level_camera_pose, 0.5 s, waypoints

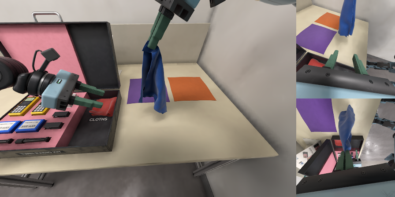R 11 80 288, -43 90 1, 25 13 -96, 2. L -163 233 233, 79 58 19, 21 3 -98, 46. Base. Head 0 45. Camera 421, 0 71 71, 100 0 0
R503520322457590501525513404002 L459558308579558519521503402046 B500500500 E500500

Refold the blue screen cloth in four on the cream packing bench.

R503520324458590506513513402001 L469560312581547535538504408042
